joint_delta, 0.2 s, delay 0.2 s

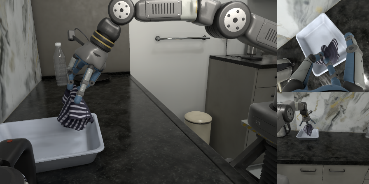R joints 9 61 31 0 52 161, 674 -102 996, 57 -9 -81, -81 -19 -55, 1, tips 0 -5 125, 75 0 122, 0 9 125, -85 0 118. Torso joints 184. Camera 636 452 1134, -23 -93 -28, -97 25 -1

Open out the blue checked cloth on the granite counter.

R506459485498716493499t500516491i501500499m500479487r499500499
